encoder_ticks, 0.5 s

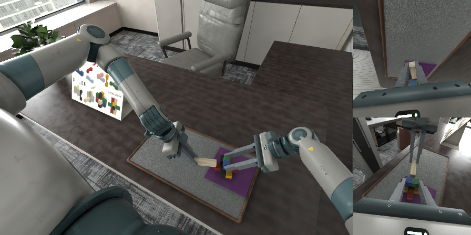R joints 45 50 -62 90 -65 74 -89, 509 -197 89, -29 73 -62, 93 37 0, 43. L joints 86 15 -124 120 -141 44 -119, 460 -76 80, 18 -45 -87, 93 37 0, 20. Torso joints 780. Base. Camera 98 -269 746, 57 40 -72, 51 -86 -8
2558,2616,1347,3069,1310,2894,1038,43,3031,2224,643,3418,439,2553,691,20,780,0,0,2048

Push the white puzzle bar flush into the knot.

2557,2616,1346,3069,1307,2893,1038,39,3022,2222,647,3408,430,2549,693,0,780,0,0,2048
